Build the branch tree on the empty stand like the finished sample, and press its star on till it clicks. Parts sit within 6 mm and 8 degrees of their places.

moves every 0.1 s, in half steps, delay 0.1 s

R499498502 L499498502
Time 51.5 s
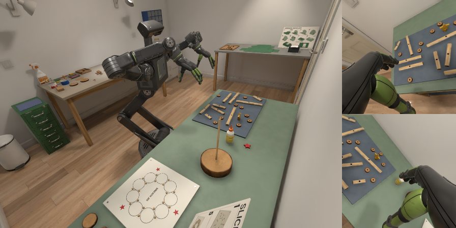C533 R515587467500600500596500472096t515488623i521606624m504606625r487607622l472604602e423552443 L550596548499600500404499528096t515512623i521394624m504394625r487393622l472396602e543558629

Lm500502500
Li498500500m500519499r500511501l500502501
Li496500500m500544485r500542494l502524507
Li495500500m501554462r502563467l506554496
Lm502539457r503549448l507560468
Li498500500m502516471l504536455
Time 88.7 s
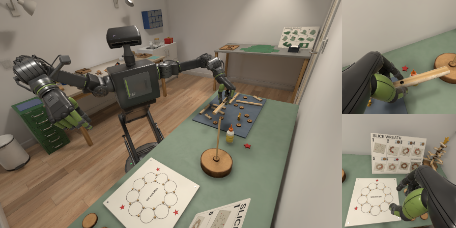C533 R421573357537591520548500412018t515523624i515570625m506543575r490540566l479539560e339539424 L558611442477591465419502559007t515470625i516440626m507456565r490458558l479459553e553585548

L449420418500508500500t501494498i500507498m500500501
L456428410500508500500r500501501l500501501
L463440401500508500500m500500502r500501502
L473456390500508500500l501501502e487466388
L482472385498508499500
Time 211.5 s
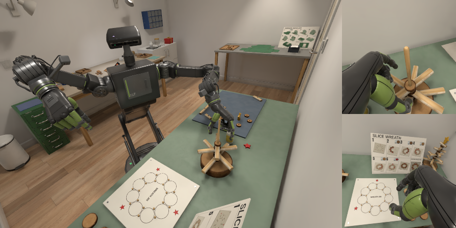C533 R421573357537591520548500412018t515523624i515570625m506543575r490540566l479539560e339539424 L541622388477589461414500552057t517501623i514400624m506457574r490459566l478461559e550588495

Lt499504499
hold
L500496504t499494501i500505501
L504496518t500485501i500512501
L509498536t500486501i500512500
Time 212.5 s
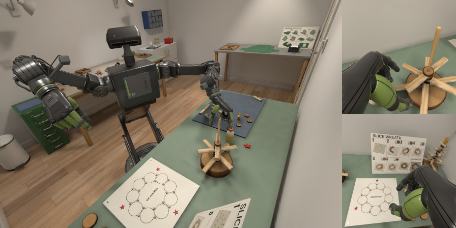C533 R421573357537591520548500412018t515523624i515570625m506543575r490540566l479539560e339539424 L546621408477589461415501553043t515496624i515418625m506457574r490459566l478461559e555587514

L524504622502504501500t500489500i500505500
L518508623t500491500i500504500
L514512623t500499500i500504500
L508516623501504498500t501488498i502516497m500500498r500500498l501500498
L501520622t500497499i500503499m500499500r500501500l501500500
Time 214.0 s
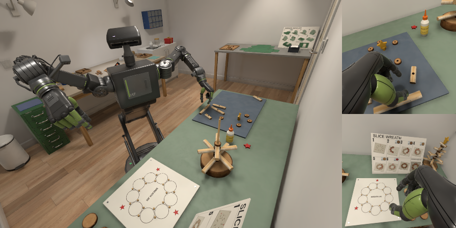C533 R420573358537591520548500412018t515523624i515570625m506543575r490540566l479539560e339539424 L543642503477590464419503559018t515477624i515430625m506457574r490460566l479461559e503575599

L502548523e502508501
L506538505e514516498
L505522498
hold
hold
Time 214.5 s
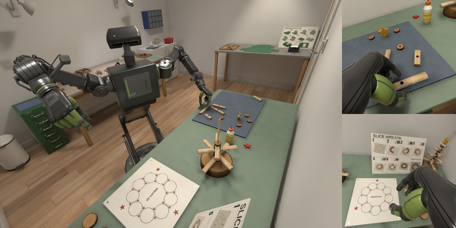C533 R421573357537591520548500412018t515523624i515570625m506543575r490540566l479539560e339539424 L543653510476590464420503560018t515477624i515430625m506457574r490460566l479461559e502575599

hold
hold
hold
L500500496
hold
L502500496
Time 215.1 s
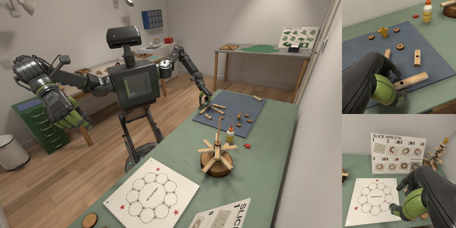C533 R421573357537591520548500412018t515523624i515570625m506543575r490540566l479539560e339539424 L543653509476590464420503560018t515477624i515430625m506457574r490460566l479461559e502576599

hold
L501498498
L501500498
L506510496
L510520494500502500500
L510524494
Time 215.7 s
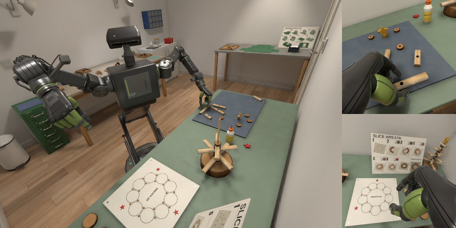C533 R420573357537591520548500412018t515523624i515570625m506543575r490540566l479539560e339539424 L543654509476590464420503559018t515477624i515430625m506457574r490460566l479461559e503576599

L509526496
L505524498
L501518498
L500508500501500498500
hold
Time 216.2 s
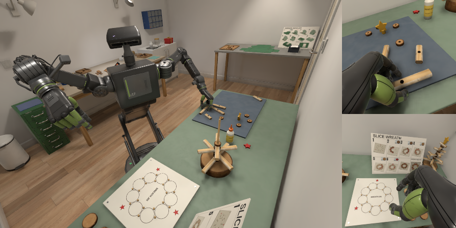C533 R421573357537591520548500412018t515523624i515570625m506543575r490540566l479539560e339539424 L545661508476590464420503560018t515477624i515430625m506457574r490460566l479461559e507580598

hold
Li499500500
hold
L501502498
L501504498
L500504500
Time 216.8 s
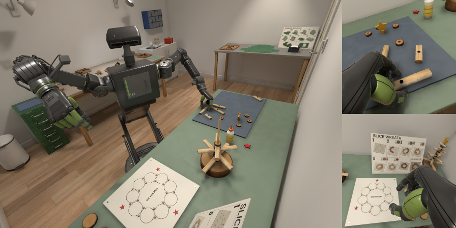C533 R420573357537591520548500412018t515523624i515570625m506543575r490540566l479539560e339539424 L545661508477590464420503560018t515477624i515430625m506457574r490460566l479461559e507581598

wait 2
Lt500495500i499505500
Li500505500
Lt500495500i500506500
Lt500500499i500507500
Li500508500
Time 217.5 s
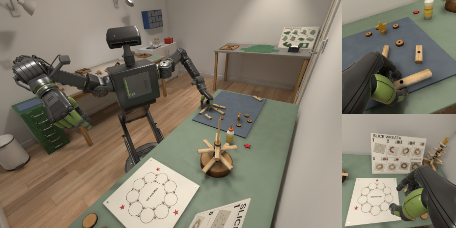C533 R420573357537591520548500412018t515523624i515570625m506543575r490540566l479539560e339539424 L545661508477590464420504560016t515475625i515431626m506457574r490460566l479461559e507581598

Li501509499
Lt501500500i501511499
Li501511499
Lt500501500i501509499
Li501511498
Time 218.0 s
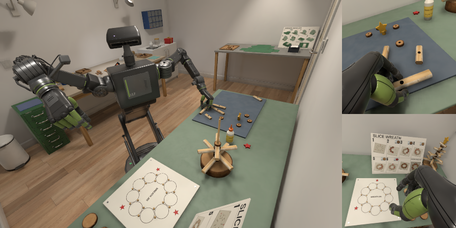C533 R420573357537591520548500412018t515523624i515570625m506543575r490540566l479539560e339539424 L545660508477590464420504560013t515476624i515439627m506457574r490460566l479461559e507581598

Lt500497500i501508498
Lt500492499i501509497m500500498r500500498l500500498
Lm500500497r500500497
Lt500491499i501509497m500500497l501500497
Lm500500497r500500497
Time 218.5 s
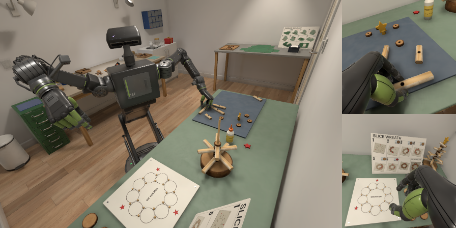C533 R420573357537591520548500412018t515523624i515570625m506543575r490540566l479539560e339539424 L545661508477590464420504560010t515475624i516445626m506456572r490460563l479461558e507581598

Lm500500497r500500497l501499498
Lm500500497r500500497l500500498
L500504500
L500490500m500500497r500499498l500500498
L500472496502502501500
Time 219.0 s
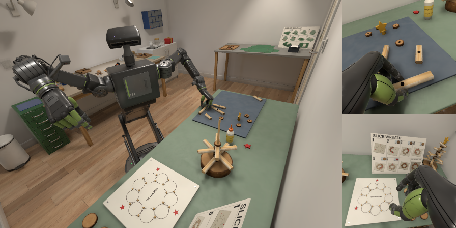C533 R420573357537591520548500412018t515523624i515570625m506543575r490540566l479539560e339539424 L545661508477590464420503560009t515475625i516445626m507456567r490460560l479460554e507581598

L503446481500506500500t501493499i501507498m500499498r499499498l500499499e506468492
L506428465500512500500t501495499i501505499m500499500r499499500e514472489
L511420443500520500500i501506498m500500501l500500501e533490483
L515418427500526500500m500501502r500500501e549510478
L517414417500530500500r500500501e566522466
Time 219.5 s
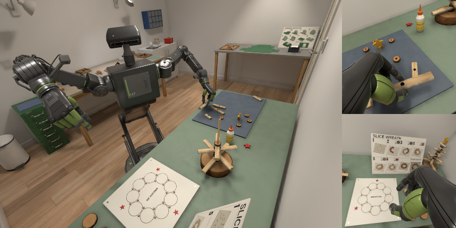C533 R420573357537591520548500412018t515523624i515570625m506543575r490540566l479539560e339538424 L547644499473591468428503569010t515476625i516445626m507456566r490458559l478460554e510575596

L519412413500532500500e579526455
L519410413500532500500e585524442
L517410412500530500500e587522430
L516410412500530500500e588522414
L517410412500532500500
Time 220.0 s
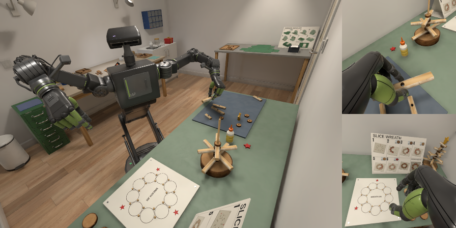C533 R421573357537591520548500412018t515523624i515570625m506543575r490540566l479539560e339539424 L552620476465591477450502587010t515476625i516445626m507456567r490458560l478460554e531581583

L517412412500532500500
L517410412498530499500i501504499m500500501r500500501l501500501
L516410412498530499500
Re500498500 L515410413500530500500e547492362
L512416419500528500500
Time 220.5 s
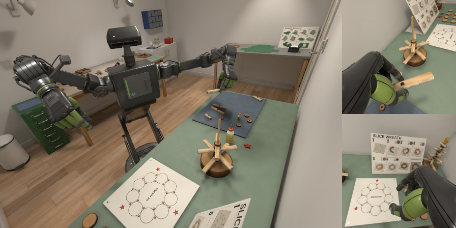C533 R421573357537591520548500412018t515523624i515570625m506543575r490540566l479539560e339539424 L556597453459590488478503597010t515475625i516444626m507457568r490458560l479460555e551586552

L511424429500526500500
L507446450500518500500t502494499i501506498
L504464470499510497500i500506498
L501482489499504497500t501495499
hold
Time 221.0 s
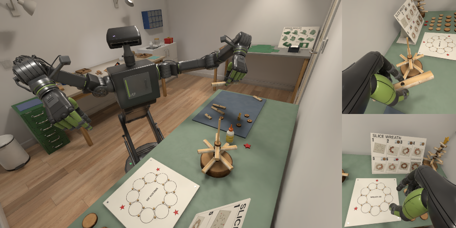C533 R421573357537591520548500412018t515523624i515570625m506543575r490540566l479539560e339539424 L559582439458591496495502600010t516476625i516445626m507456568r490458561l479460555e556580524

hold
hold
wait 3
L498498504
hold
hold
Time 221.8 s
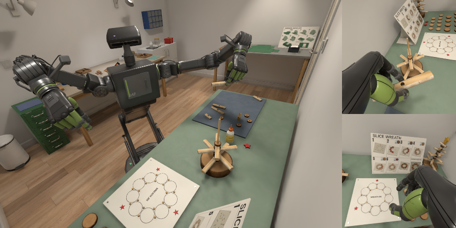C533 R421573357537591520548500412018t515523624i515570625m506543575r490540566l479539560e339539424 L559582439458591496495503600010t516476625i516445626m507456568r490458561l479460555e556580523

hold
B500501496
B501505485
B502511468
B503516453
B503520441
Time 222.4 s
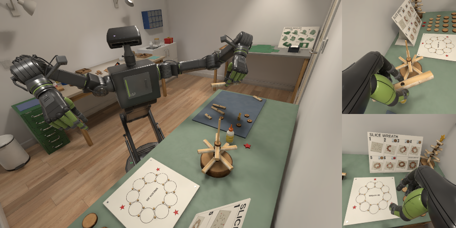C533 R415573358538591518544500410018t515523624i515570625m506543575r490540566l479539560e338539429 L557582433458591498500503600010t516476625i516445626m507456568r490458561l479460555e559580518

B504523434
B504524430
B504523432
B504521438
B504518448
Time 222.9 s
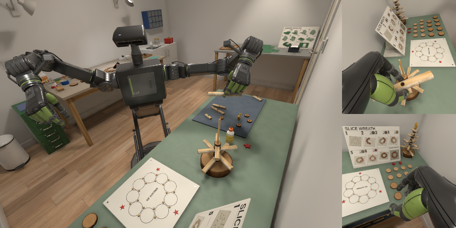C533 R392573368541591509521500402018t515523624i515570625m506543575r490540566l479539560e333539455 L548582407458591508524503597010t516476625i516445626m507456568r490458561l479460555e569580488

B502513462
L496496503 B501507479
hold
hold
hold
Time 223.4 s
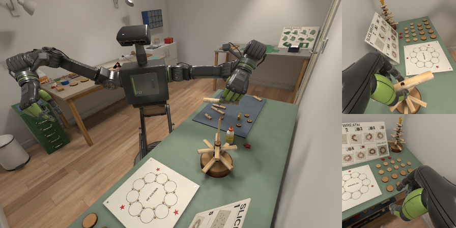C533 R382573374542591504509500400018t515523624i515570625m506543575r490540566l479539560e333539468 L541582394460591513535503593010t516476625i516445626m507456568r490458561l479460555e571580473

hold
hold
hold
hold
Lt499494499
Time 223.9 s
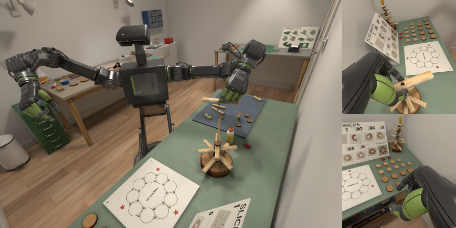C533 R381573374542591504509500400018t515523624i515570625m506543575r490540566l479539560e333539468 L540582395460591513535503594010t516476625i516445626m507456568r490458561l479460555e571580473

hold
hold
L501504485500506500500
L505512464500514500500
L507522441500522500500
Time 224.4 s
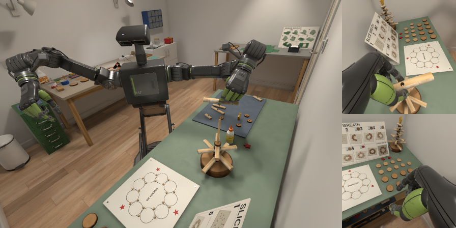C533 R381573374542591504509500400018t515523624i515570625m506543575r490540566l479539560e333539468 L541582393460591513537503593010t514476625i516445626m507456568r490458561l479460555e570580472

L507528428500526500500
L504526439500524500500t502494498i501506498
L502516461499516497500t502493498m500500499r500500499l500500499
L502506483499508497500t501492499i501507498
Lt501491499i502508498m500499498r500500498l500499498
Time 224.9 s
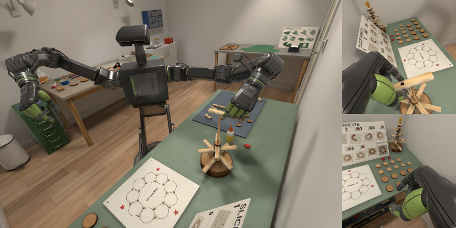C533 R381573373542591504509500400018t515523624i515570625m506543575r490540566l479539560e333539468 L542589378463590521554502584009t515475624i516445626m507456568r490458560l479460555e557576453

Lt501494499i501506498
Lt501495499l501500500
Lm500500501r500500501
L493500505i501505498l500501501
L485500512500498500500
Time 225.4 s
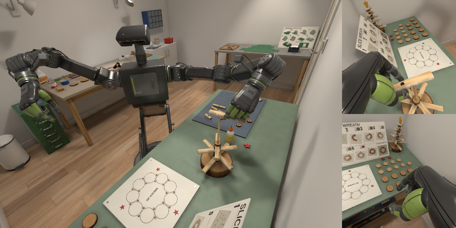C533 R381573374542591504509500400018t515523624i515570625m506543575r490540566l479539560e333539468 L543589378464591522555502583010t515475625i516445626m507455566r490458559l479459553e556576451

L481502520
L481504524499496502500
L484508519
L489510512500498500500
L493510505
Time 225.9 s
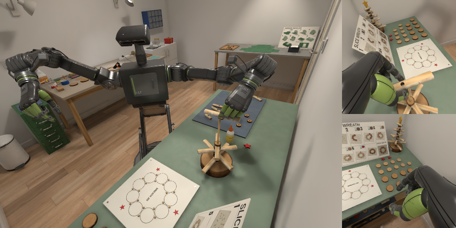C533 R381573374542591504509500400018t515523624i515570625m506543575r490540566l479539560e333539468 L538591382463591520553503585010t515475624i517445626m507456567r490459560l478460554e562580457

L499510502
L499508502
L499508502
hold
hold
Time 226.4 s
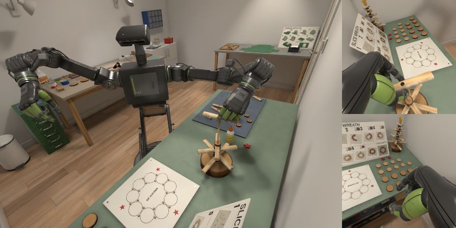C533 R381573374542591504509500400018t515523624i515570625m506543575r490540566l479539560e333539468 L538594382463591521553502585010t515475624i517445626m507456567r490459560l478460554e563582458

hold
L501510503
L501526503
L499548502e510520512
L499566502e513526518
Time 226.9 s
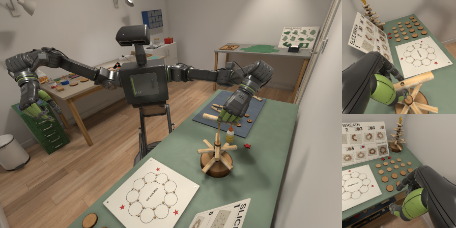C533 R381573374542591504509500400018t515523624i515570625m506543575r490540566l479539560e333539468 L538597382463591521553502585010t515475624i517445626m507456567r490459560l478460554e563584459

L501576503
L501578503
L499576502
L499572502
L499556502
